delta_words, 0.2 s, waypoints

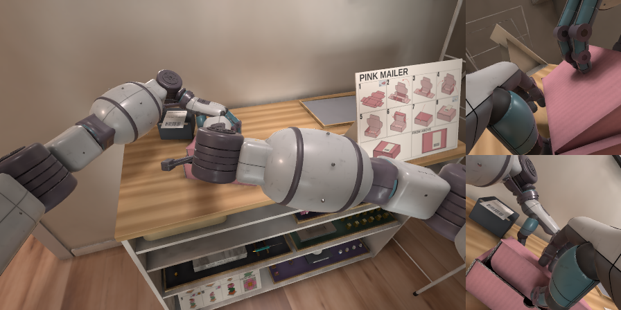R -37 410 489, 6 91 41, -3 -41 91, 38, tips 22 29 153, 29 87 154, 6 87 154. L -33 470 613, 34 91 -25, -93 36 7, 60, tips 21 -18 153, 30 -98 155, 6 -98 154. Base. Head 4 41. Camera 512, 0 66 76, 100 0 0

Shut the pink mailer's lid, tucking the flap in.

R right 3 down 5 near 2 tipnear 1 ccw 1 close 14t500503500i500499500m500499500 L down 1 tipaway 0 open 1t500501500i500499499m500500500 B500500500 E500500
